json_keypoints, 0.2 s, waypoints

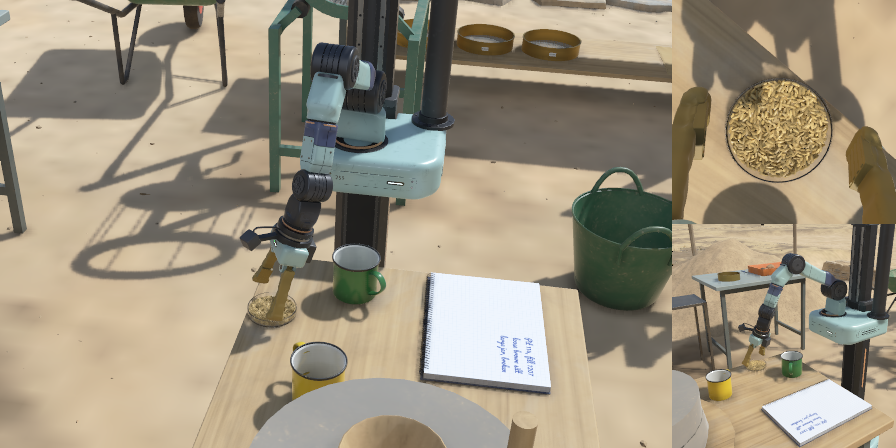R 390 -110 41, 14 -31 -94, -91 -42 0, 100. Camera 1607 172 951, -85 -12 -52, -15 99 3
{"arm": {"points": [372.7, -72.3, 153.9, 444.2, -84.0, 40.9, 335.6, -135.0, 41.2]}}

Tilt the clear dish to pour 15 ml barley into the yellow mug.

{"arm": {"points": [370.3, -69.2, 136.3, 441.8, -80.6, 23.4, 333.1, -131.6, 23.5]}}
